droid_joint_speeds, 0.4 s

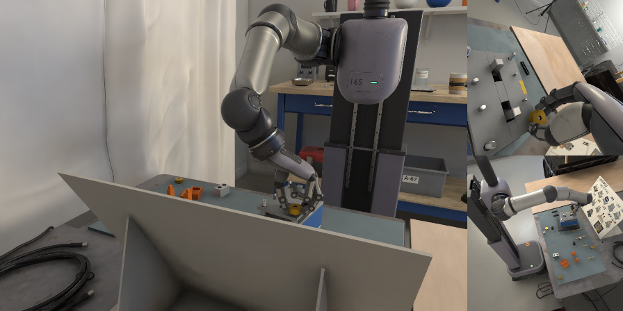R joints 105 5 16 51 20 -68 -118, 558 -50 872, 0 0 -100, -33 95 0, 18, tips 13 24 104, 20 54 105, 5 56 105, -8 34 53. Torso joints 776. Base. Camera 1099 101 1146, -85 -43 -31, -45 89 0

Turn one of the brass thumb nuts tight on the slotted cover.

[0.35, 0.13, -0.07, 0.76, 0.38, 0.89, 0.37, 0.96, 0.000, 0.000, 0.000, 0.001, -0.003, -0.001, 0.000, -0.003, 0.000, 0.000, 0.000, -0.003, 0.002, 0.000, 0.000, 0.000]
